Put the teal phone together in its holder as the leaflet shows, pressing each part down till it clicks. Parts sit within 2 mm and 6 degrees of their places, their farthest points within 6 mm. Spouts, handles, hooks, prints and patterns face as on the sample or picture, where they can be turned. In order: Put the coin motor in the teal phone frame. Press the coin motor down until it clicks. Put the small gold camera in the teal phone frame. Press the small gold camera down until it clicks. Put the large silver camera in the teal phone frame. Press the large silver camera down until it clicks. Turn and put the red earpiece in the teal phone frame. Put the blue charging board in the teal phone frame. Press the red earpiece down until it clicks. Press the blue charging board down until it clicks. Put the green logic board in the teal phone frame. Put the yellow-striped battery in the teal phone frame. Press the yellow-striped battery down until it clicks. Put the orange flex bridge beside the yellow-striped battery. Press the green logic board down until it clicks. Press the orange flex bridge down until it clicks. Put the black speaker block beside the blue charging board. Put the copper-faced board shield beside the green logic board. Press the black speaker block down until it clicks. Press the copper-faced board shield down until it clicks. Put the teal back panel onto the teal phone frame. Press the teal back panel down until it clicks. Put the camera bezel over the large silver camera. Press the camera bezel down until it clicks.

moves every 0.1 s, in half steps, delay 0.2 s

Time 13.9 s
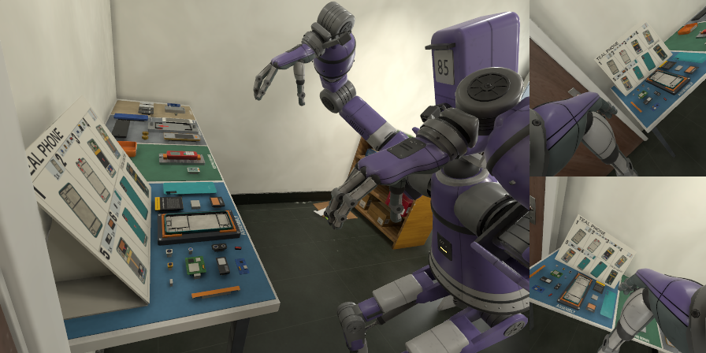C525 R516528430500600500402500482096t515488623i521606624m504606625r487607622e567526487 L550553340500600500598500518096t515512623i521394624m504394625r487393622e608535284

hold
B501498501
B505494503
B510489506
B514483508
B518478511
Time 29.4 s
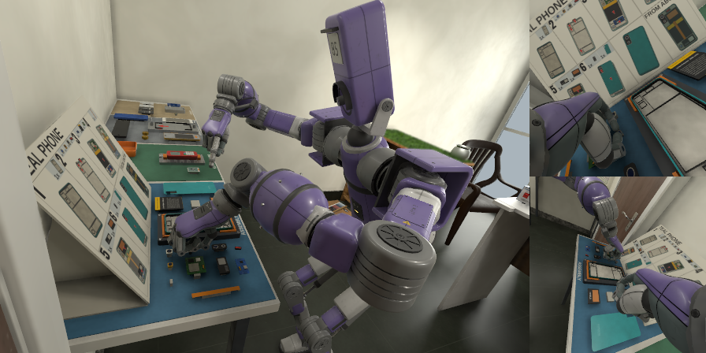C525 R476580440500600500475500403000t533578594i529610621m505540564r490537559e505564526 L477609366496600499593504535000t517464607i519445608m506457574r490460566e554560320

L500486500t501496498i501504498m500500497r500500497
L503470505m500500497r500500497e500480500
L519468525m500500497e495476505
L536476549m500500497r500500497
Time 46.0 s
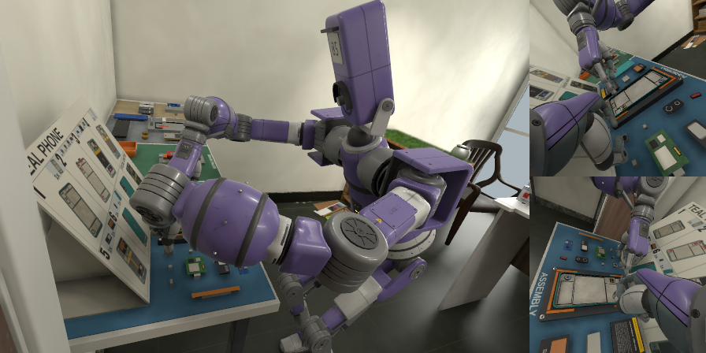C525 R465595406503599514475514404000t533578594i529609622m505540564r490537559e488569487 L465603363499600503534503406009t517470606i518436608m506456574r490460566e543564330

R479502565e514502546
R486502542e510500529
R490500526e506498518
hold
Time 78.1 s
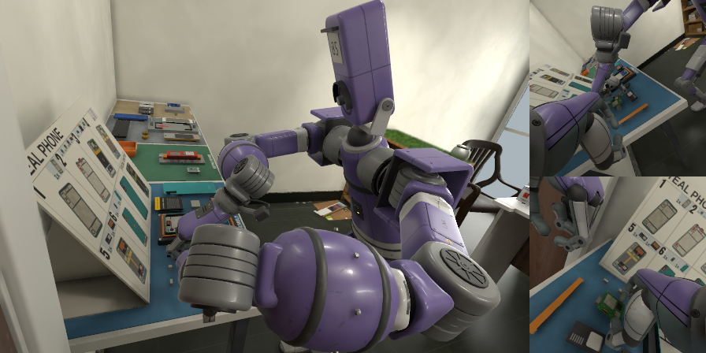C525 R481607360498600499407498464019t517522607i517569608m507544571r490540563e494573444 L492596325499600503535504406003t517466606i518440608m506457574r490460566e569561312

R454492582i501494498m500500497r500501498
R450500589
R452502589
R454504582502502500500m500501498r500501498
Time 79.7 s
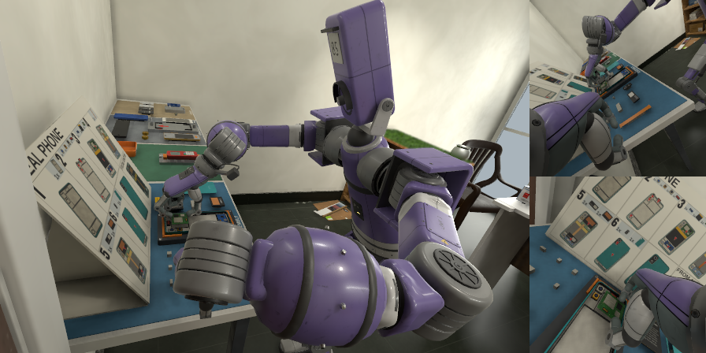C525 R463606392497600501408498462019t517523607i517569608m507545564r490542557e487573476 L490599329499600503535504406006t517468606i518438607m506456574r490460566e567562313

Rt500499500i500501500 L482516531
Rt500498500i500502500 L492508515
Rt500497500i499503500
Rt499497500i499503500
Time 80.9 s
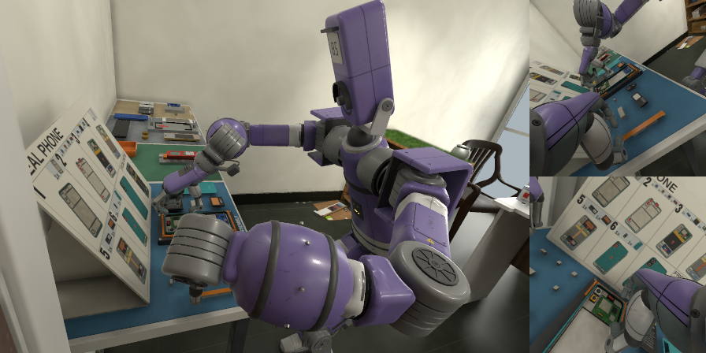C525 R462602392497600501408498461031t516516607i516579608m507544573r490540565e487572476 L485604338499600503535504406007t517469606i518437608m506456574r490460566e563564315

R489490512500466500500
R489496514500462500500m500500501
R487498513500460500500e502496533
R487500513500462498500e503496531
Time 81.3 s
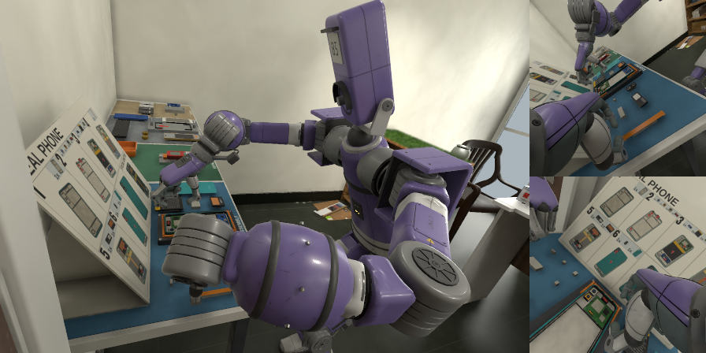C525 R460599394497600501418498443030t516516607i516578608m507544574r490540566e487570481 L485604338499600503535504406007t517469606i518437608m506456574r490460566e563564315

R487500513499462498500e503498530
R486500515498462500500
R486500515500462500500
R486500515500462500500
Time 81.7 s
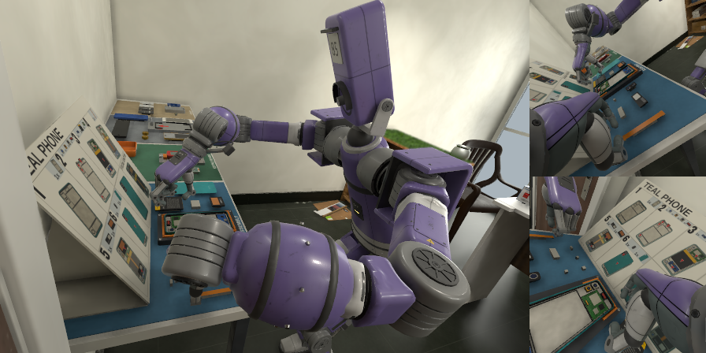C525 R458598397498600500436498423030t516516607i516578608m507544574r490540566e488570487 L485604338499600503535504406007t517469606i518437608m506456574r490460566e563564315

R487500513500462500500
R486502515500462500500
R487500513500462500500
R487500513500462498500
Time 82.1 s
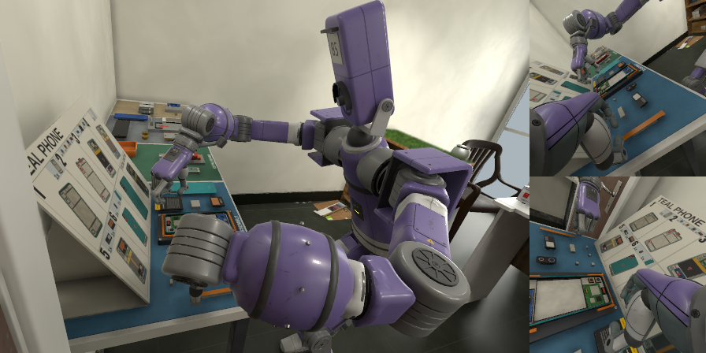C525 R455598400498600499459498409030t516516607i516578608m507544574r490540566e489570491 L485604338499600503535504406007t517469606i518437608m506456574r490460566e563564315

R487500513500462498500
R486500515498462500500
R487500513500462500500
R487500513500462500500
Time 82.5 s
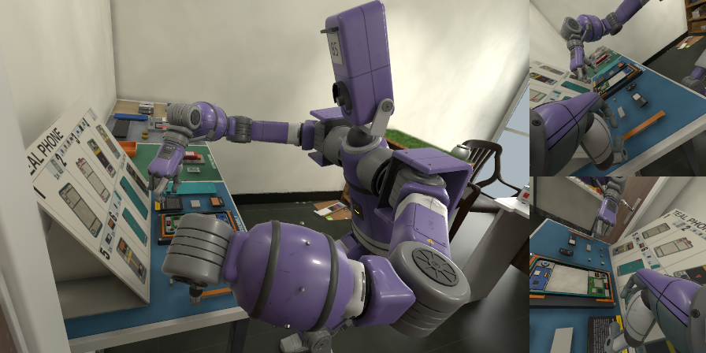C525 R452598403499600498485498401030t516516607i516578608m507544574r490540566e488571490 L485604338499600503535504406007t517469606i518437608m506456574r490460566e563564315

R487500513500460500500
R487500513500462500500
R487500513500464500500
R487500511500466500500
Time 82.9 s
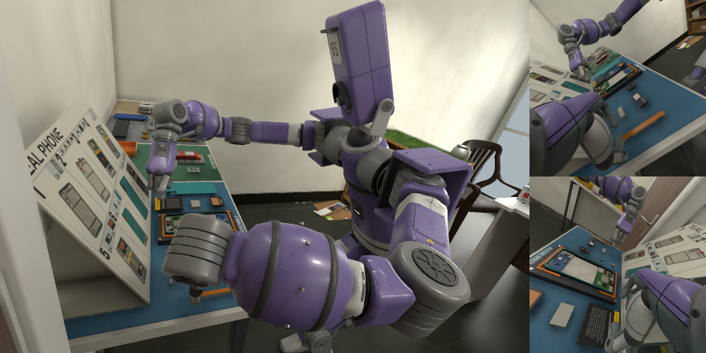C525 R450599406500600498513498401030t516516607i516578608m507544574r490540566e488571486 L485604338499600503535504406007t517469606i518437608m506456574r490460566e563564315

R489500510500472500500
R494500507502484500500
hold
hold
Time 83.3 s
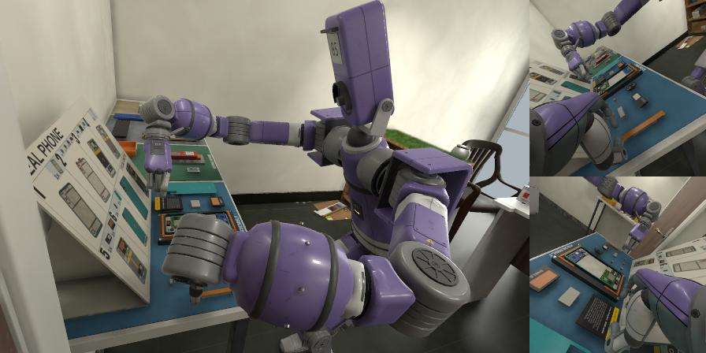C525 R447598408501600497534497406030t516516607i516578608m507544574r490540566e487569480 L485604338499600503535504406007t517469606i518437608m506456574r490460566e563564315

hold
Rt500500501i500501502
Rt501496508i500507510m499501511
Rt502487515i502517517m498513534
Rt498478515i504523514m499543548
Rt499478508i507519506m500558538
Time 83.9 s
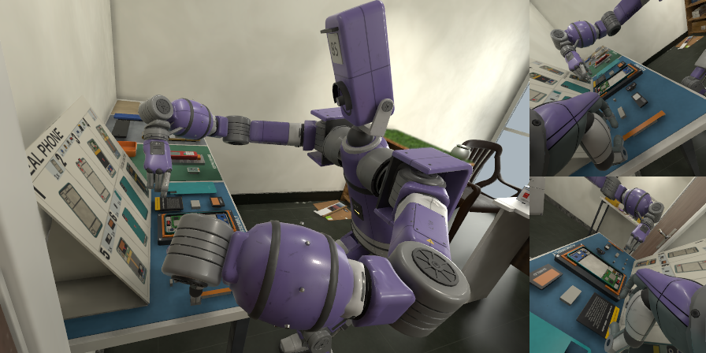C525 R447598408501600498535498406032t516515609i516580611m506544577r490540566e487569479 L485604338499600503535504406007t517469606i518437608m506456574r490460566e563564315

Ri506509500m502548517
Rt500493499i504503499m501527502
hold
Rt499498500
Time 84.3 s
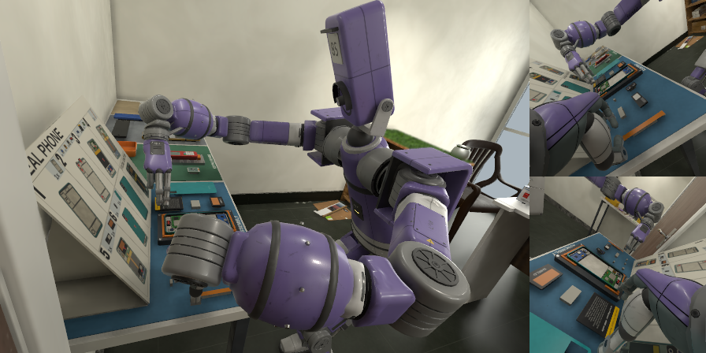C525 R447598408501600498535498406094t516491624i522605625m506597626r490540566e487569479 L485604338499600503535504406007t517469606i518437608m506456574r490460566e563564315

Rm500501500
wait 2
R500502500t500509502i500492502m500496500
R500506500t500514502i500486502m500491500e501496504
R498508500t500515501i500485501m500488500
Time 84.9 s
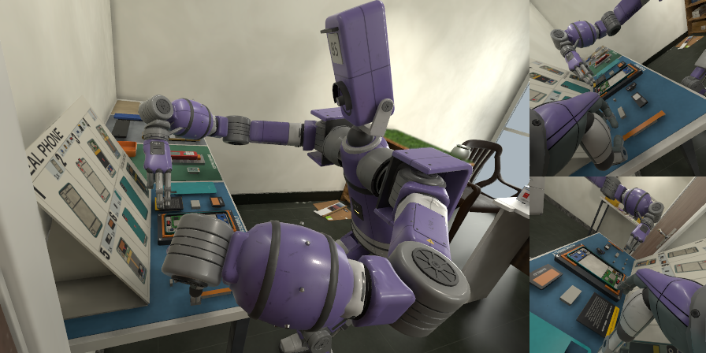C525 R447598408501600498535498406096t515488623i524606624m506606625r490540566e487569479 L485604338499600503535504406007t517469606i518437608m506456574r490460566e563564315

R498506500m500488500
R500506500t500502499i500498499m500495500
R500506500t500501500i500499500m500495500
R500506500
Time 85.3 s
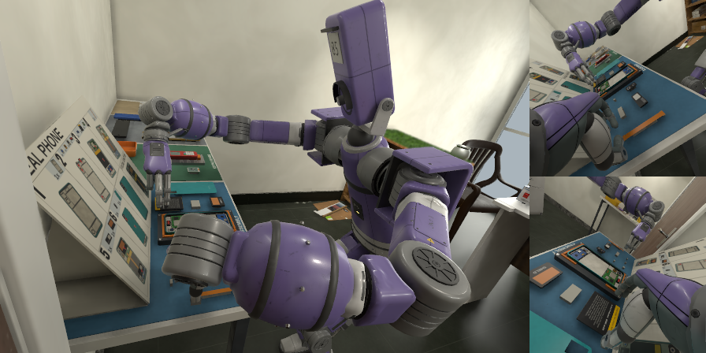C525 R447600408500600498535498406074t515503625i524590626m506594625r490540566e487569479 L485604338499600503535504406007t517469606i518437608m506456574r490460566e563564315

R500508500
R500508500
R500506500
R500506500
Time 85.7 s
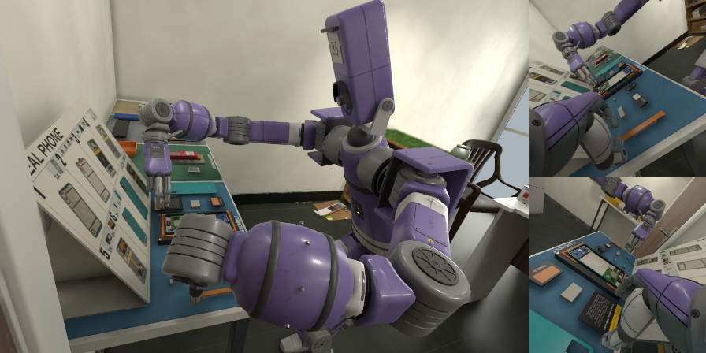C525 R447601408501600498535498406070t515504625i524589626m506590625r490540566e487569479 L485604338499600503535504406007t517469606i518437608m506456574r490460566e563564315

R500506500
R500508500
R500506500
R500506500
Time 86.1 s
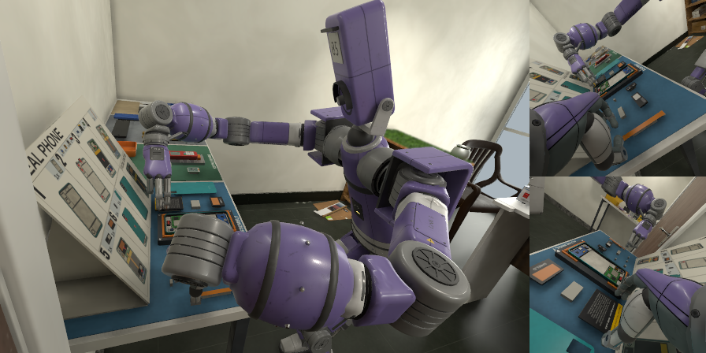C525 R447602408501600498535498406070t515504625i524589626m506590625r490540566e487570479 L485604338499600503535504406007t517469606i518437608m506456574r490460566e563564315

R500506500
R500508500
R500508500
R500506502
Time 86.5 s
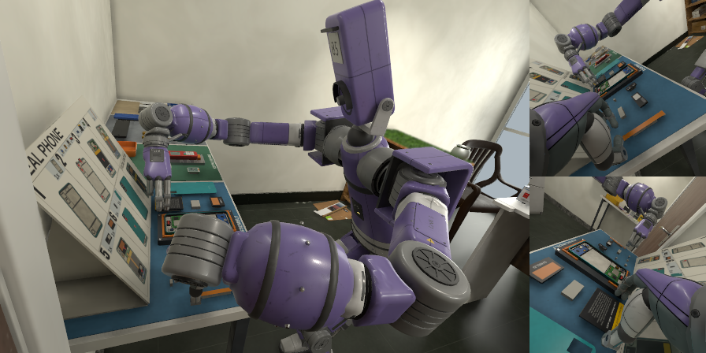C525 R447604408501600498535498406070t515504625i524589626m506590625r490540566e487571479 L485604338499600503535504406007t517469606i518437608m506456574r490460566e563564315

R500506502
R500506500
R500506500
R500506500
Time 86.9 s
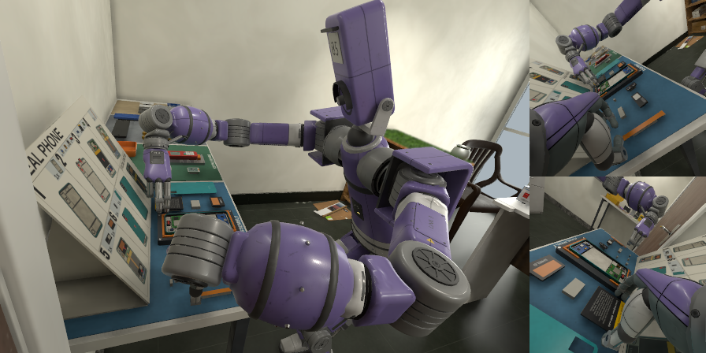C525 R447605409501600498535498406070t515504625i524589626m506590625r490540566e487571479 L485604338499600503535504406007t517469606i518437608m506456574r490460566e563564315

R500506500
hold
Rm501501500
Rt500504500i500496500m501496500
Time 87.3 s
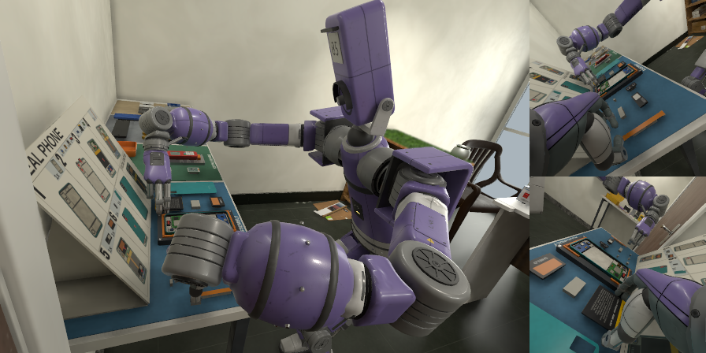C525 R447606409501600498535498406070t515504625i524589626m506588625r490540566e487572479 L485604338499600503535504406007t517469606i518437608m506456574r490460566e563564315

hold
Ri500496500m500496500
Rt500499500i500501500m499500500
Rt500504500i500499500m500498500r500500499
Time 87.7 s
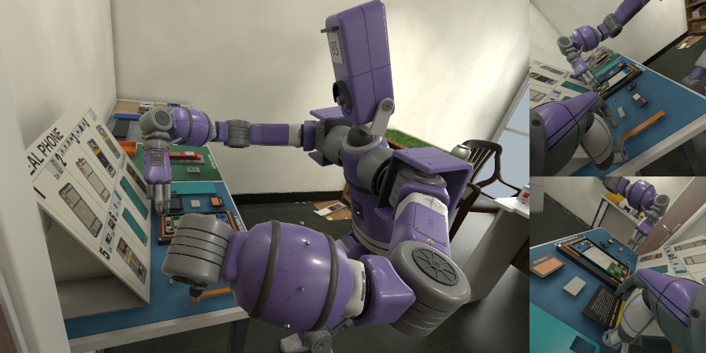C525 R447606409501600498535498406063t515507625i524586626m507585625r490540566e487572479 L485604338499600503535504406007t517469606i518437608m506456574r490460566e563564315

Rt500508500i500497500m500496500r500500497
Rt500512499i500494499m500494499
Ri500495500r500500497
R500494500t501511499i500494500m500492499r500500497
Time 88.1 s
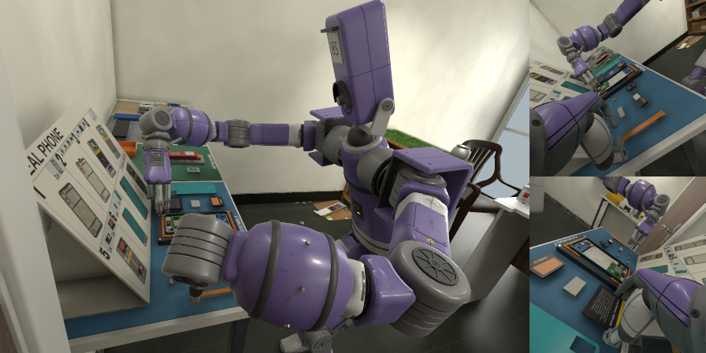C525 R447606409501600498535498406061t515509625i524585626m506584625r490540564e487572479 L485604338499600503535504406007t517469606i518437608m506456574r490460566e563564315

R500484500r500500497
R505470495t501510500m500493500r500500497
R517460488t500508500i499496500m500495500r500500497
R538464476t500507500i499497500m500496500
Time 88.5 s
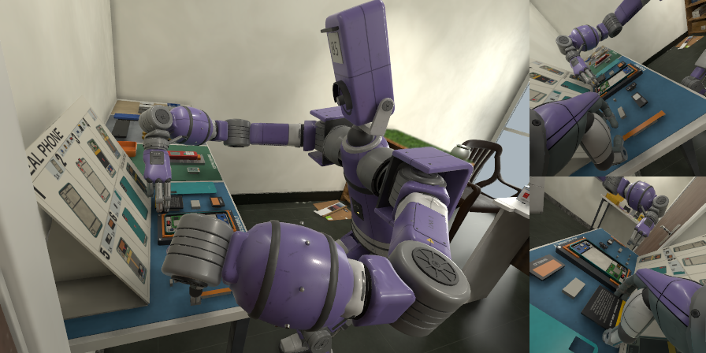C525 R447605409501600498535498406060t516509624i524584626m507583625r490540561e487572479 L485604338499600503535504406007t517469606i518437608m506456574r490460566e563564315

R563482461t500506500i500498500m500497499r500501499
R577500450r500502500e502512509
R585504446t500508500i500497500m500496499e501510504
R579502451t500511499i500496499m500495499r499501499
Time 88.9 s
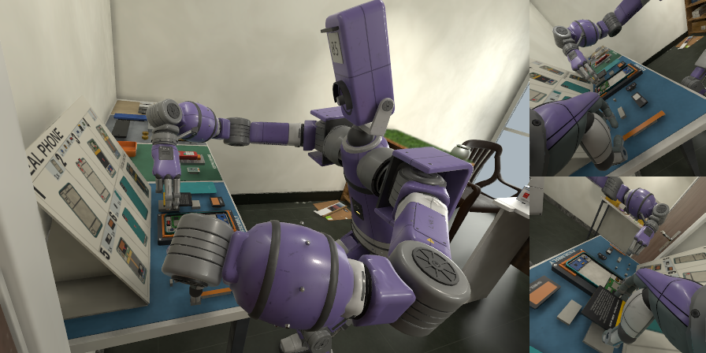C525 R456599403500600499535499406060t515508624i524584626m507583625r490541558e487571480 L485604338499600503535504406007t517469606i518437608m506456574r490460566e563564315

R568500456t500512499i499495499m500494499 L500500500
R551502467r500501498
R532502479t500509500i500496500m499495499
R517502490t500507500i500497500m499496499
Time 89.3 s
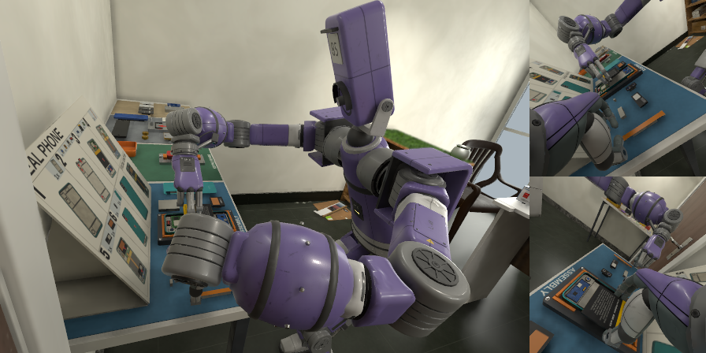C525 R471600393500600499535499406060t515509624i524584625m507583625r489542557e487573480 L485604338499600503535504406007t517469606i518437608m506456574r490460566e563564315

Rt500505500i500498500m500497500r500500501
Rt500504500i500499500r500499502
Rr500499503
Rt500506500i500498500
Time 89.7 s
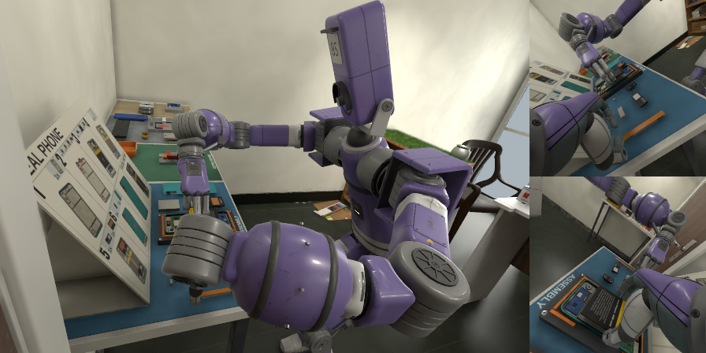C525 R475600391500600498535498406061t515508624i524584625m506583625r490543557e487573479 L485604338499600503535504406007t517469606i518437608m506456574r490460566e563564315

R502500500496500507500t500508500i500497500m500496499
R504504501492498519500t500509500i500496500m500495499r500500499
R505508503491496521500r500500498
R504510501494498515500
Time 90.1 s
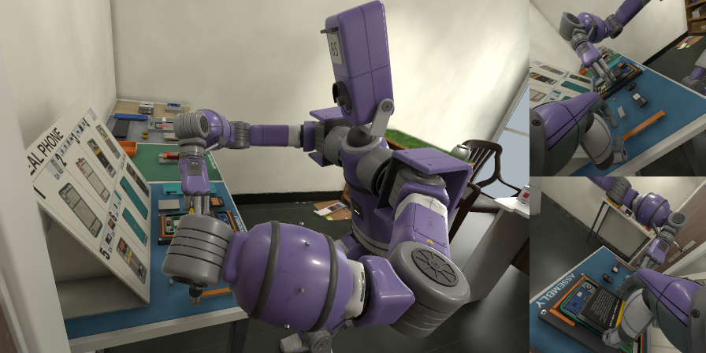C525 R475600390497600497535498406060t515508624i524584625m507583625r490542559e488574479 L485604338499600503535504406007t517469606i518437608m506456574r490460566e563564315

R502508500498500508500t500504500i500498500m500498500r500501500
Rt500500499i500501500m499500500r500500501
R500502500t500499500m500501500
Rt500499500i500502500m500502500
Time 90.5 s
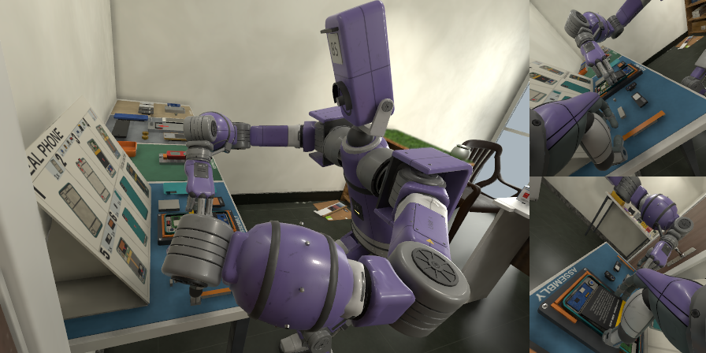C525 R475601391487599493536498407061t515508624i524584625m507583625r490542558e488575483 L485604338499600503535504406007t517469606i518437608m506456574r490460566e563564315

Rt500498500i500503500m500503500
Rt500497500i500504500m500503500
Rt500494500i500508500m500506500r500499503
Rt500496500i500507500r500499505
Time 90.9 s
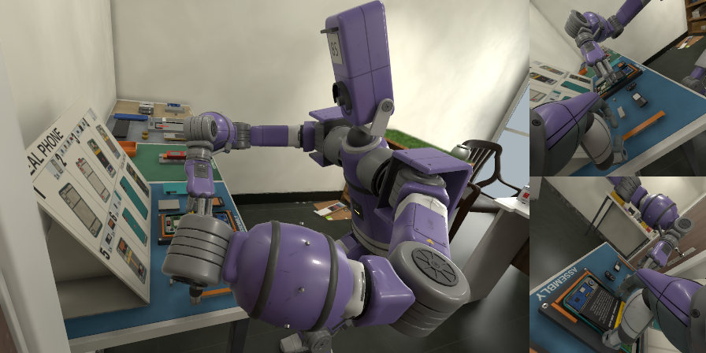C525 R475602391488599493536498407065t515506624i524585625m506586625r490542559e488575483 L485604338499600503535504406007t517469606i518437608m506456574r490460566e563564315

Rt500498500r500499505
Rt500501500i499500500r500499504
R500492500i500498500r500499503
R500476500
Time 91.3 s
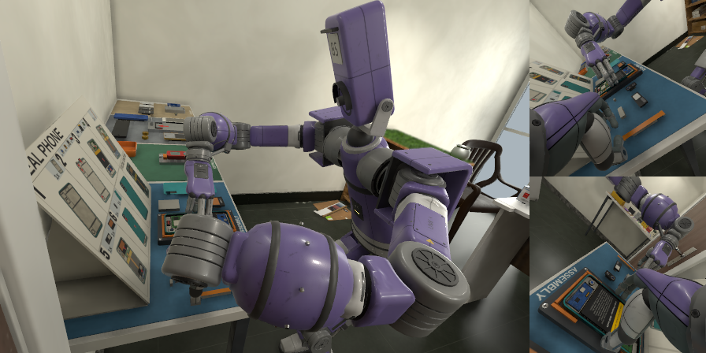C525 R475602391488599493536498407075t515502624i524593625m506591625r490541564e488575483 L485604338499600503535504406007t517469606i518437608m506456574r490460566e563564315

R500466508504500499500
R499468520511500496500
R498478534520502494500
R498490545525504491500
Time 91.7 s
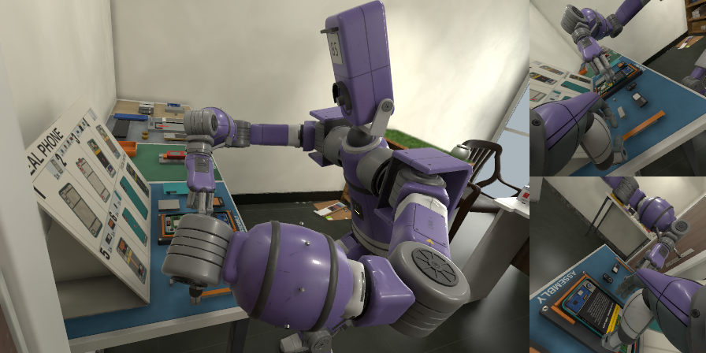C525 R475597392488599495536500407073t515503624i524591625m506591625r490540566e488573482 L485604338499600503535504406007t517469606i518437608m506456574r490460566e563564315

R498496543524504493500
R499500531518502494500
R498500518511502496500e499482504
Re500490502
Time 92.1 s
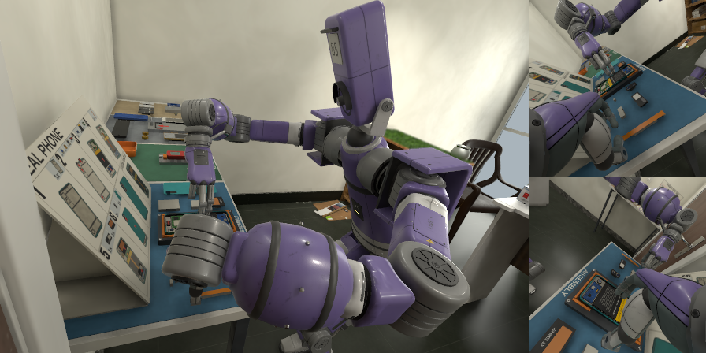C525 R475595401493599511535513407073t515503624i524591625m506591625r490540566e487569483 L485604338499600503535504406007t517469606i518437608m506456574r490460566e563564315

hold
hold
hold
hold
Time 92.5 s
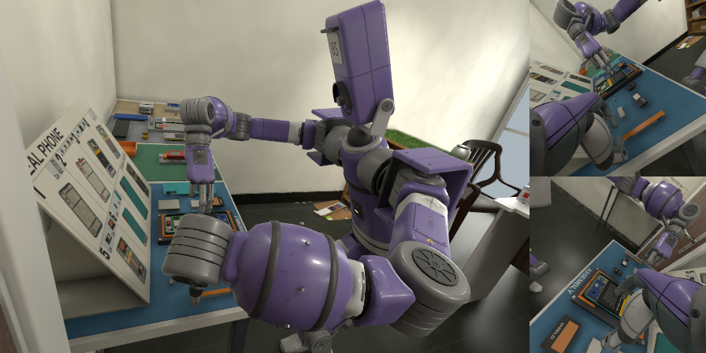C525 R475595402494599514534515407073t515503624i524591625m506591625r490540566e487567483 L485604338499600503535504406007t517469606i518437608m506456574r490460566e563564315

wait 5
R500512500
R500522500
R500524500
R500518500
R500516500
R500514500
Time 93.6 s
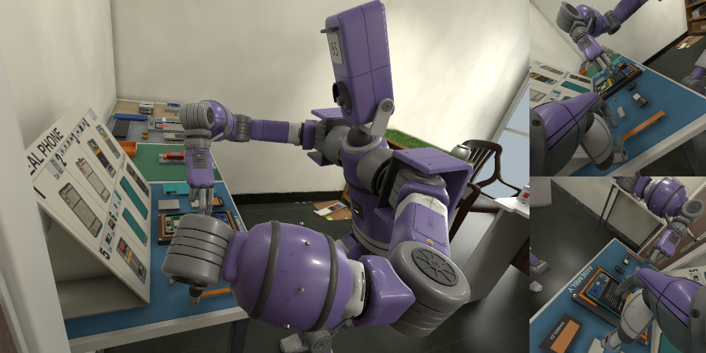C525 R475598402494599514534515407073t515503624i524591625m506591625r490540566e487568483 L485604338499600503535504406007t517469606i518437608m506456574r490460566e563564315

R500516500
R500522500502500500500
R500528502
R498532501i500502501m500502501
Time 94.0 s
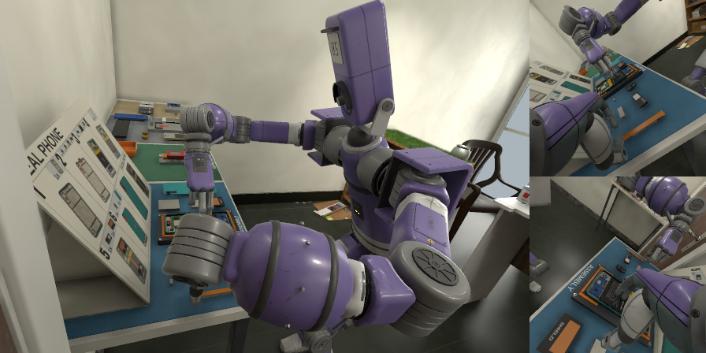C525 R475600402494599513534514407072t515503624i524590625m506590625r490540566e487570484 L485604338499600503535504406007t517469606i518437608m506456574r490460566e563564315

R498534501m500503501
R497536503i500504501m500504501 L496502499
hold
Ri499506500m500505501
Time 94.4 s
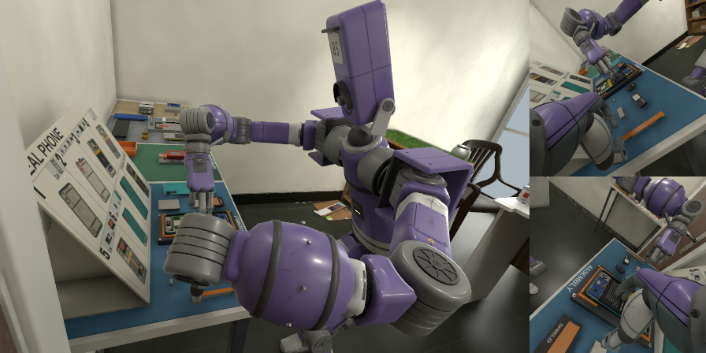C525 R475601401495599511534512407071t515503624i524588625m506589625r490540566e488571484 L485604338499600503535504406007t517469606i518437608m506456574r490460566e563564315

R499526504i499506500m500505501
R500516502i499507500
R500506502m500505501
R498496500m500505501 L498502500
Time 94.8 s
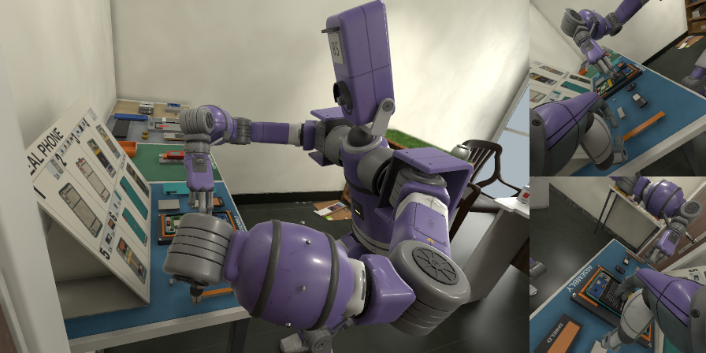C525 R475601402496599510534511407071t515503624i524589626m506590625r490540566e488571485 L485604338499600503535504406007t517469606i518437608m506456574r490460566e563564315

R494486499i500505499 L500514500498502500500
R484480496i500499499 L500528500
R463484491i500497500m500498499 L500532500
R442494486i500497500m500496499 L500526500t500498500i500503500
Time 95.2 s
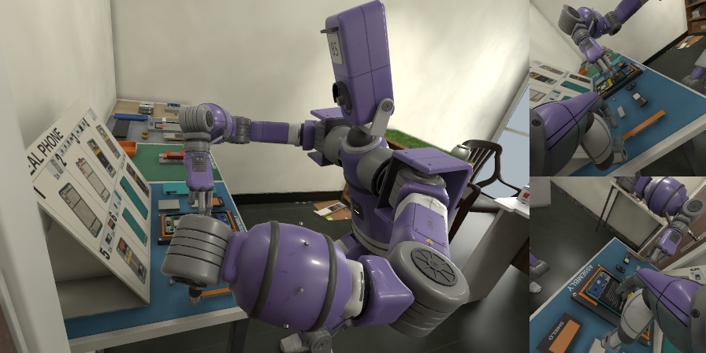C525 R474599402495599514534515407077t515503624i523595625m506594626r490540566e487570483 L485605338499600503535503406007t517469606i518437608m506456574r490460566e563564315

R437504487e498484467 L500514500t500495500i500505500
R447508490 Li500505500
R467510492 Li500505500
R484514496 Li501505500
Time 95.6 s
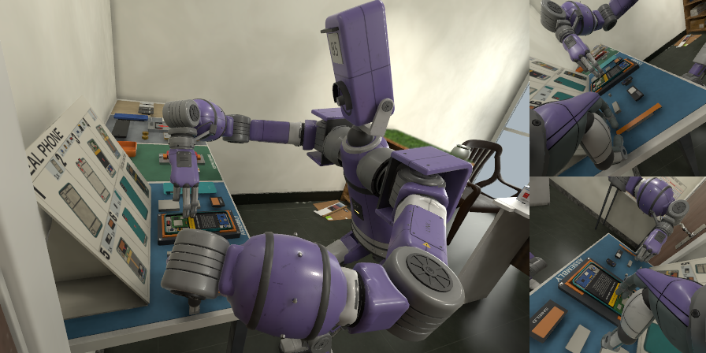C525 R464598400495599515534516407074t515503624i523592625m506592625r490540566e487567477 L485610338499600503534503406004t517467606i518440608m506456574r490460566e563566315

R496514499 Lt500501500i500503500
R500514500 Lt500501499i500502498m500500499r500500499
R500516500 Lt500500498i500501498m500500497r500500498
R500522500 Lt501497499i501503499r500500497
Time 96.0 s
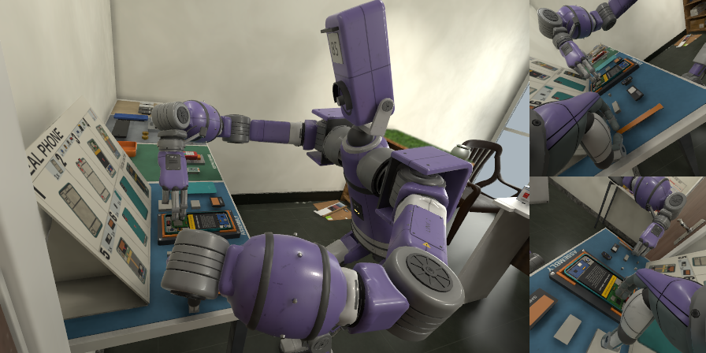C525 R460600399494599515534516407074t515503624i523591625m506591625r490540566e487567474 L485610338499600503534503406000t517465607i519444609m506457574r490460566e563566315

R500528502 Lm500500497r500500497
R500534502i501501501m500502501 Lm500500497
R497536503 Lr500499498
R497536503i501502501m501504501
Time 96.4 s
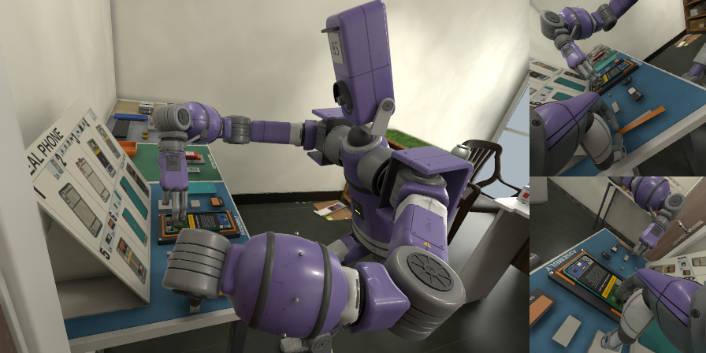C525 R460601398494599512534513407072t515503624i523590625m506589625r490540566e487568475 L485610338499600502534503406000t518466606i519444608m506456571r490460563e563566315

Ri501503500 L497500497
Rm500505501 L497496497
R499526504i501504500 L496484499
R499516504m500506501 L495474503
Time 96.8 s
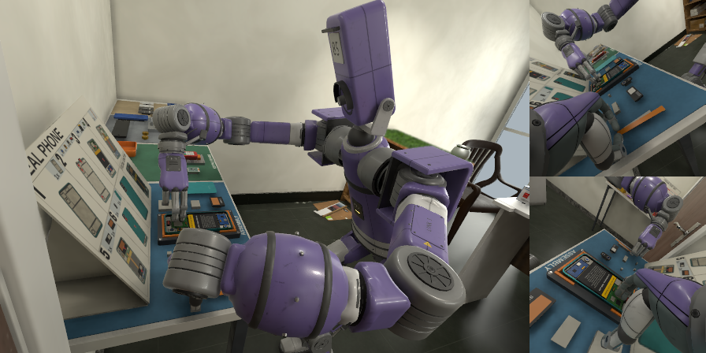C525 R460601398495599510534511407071t515503624i524589625m507589625r490540566e487569475 L485610338499600502534503406000t518466607i519445609m506456569r490459561e563566315

R500504502 L491464522
R502494500i500503500 L483462547e486478507
R502480500m499505501 L472474578e474482514
R503468505i499500500 L466492599e462494522
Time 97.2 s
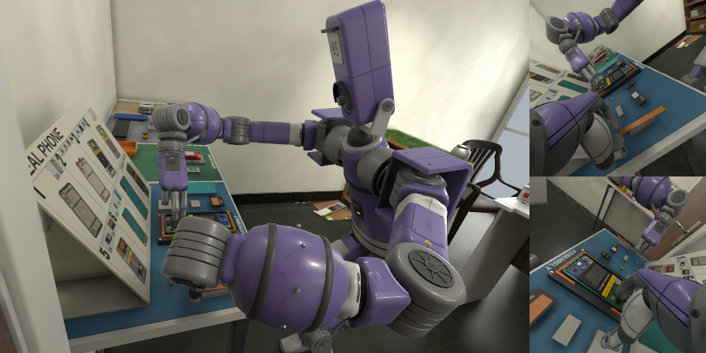C525 R460601399495599512534513407073t515503624i524591625m507591625r490540566e487568475 L484605340499600503534503406000t518466607i519445609m506456569r490459561e562565316

R514466528i500498500m500498500 L464502609e459500527
R526476553i500498500m500496499 L464502611e453500532
R536488574 L464500609e452498536
R540496581 L462502610e444498544
